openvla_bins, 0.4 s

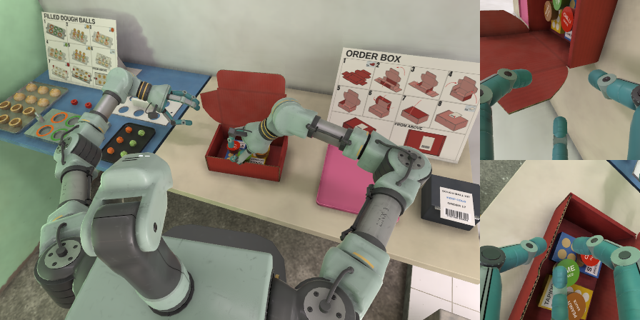R -10 -26 923, -55 35 76, 29 -77 56, 34, tips 0 -25 146, 21 12 146, -22 12 147. L -159 -167 1020, 90 33 28, -41 86 30, 70, tips 0 43 146, 37 -21 147, -37 -21 147. Base. Camera 1593, -8 -65 -76

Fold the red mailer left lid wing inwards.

127 135 137 128 128 128 52 128 130 128 125 127 128 130 127 128 128 128 128 128 128 128 126 128 128 128 128 128 128 128 128 128 128 128 128
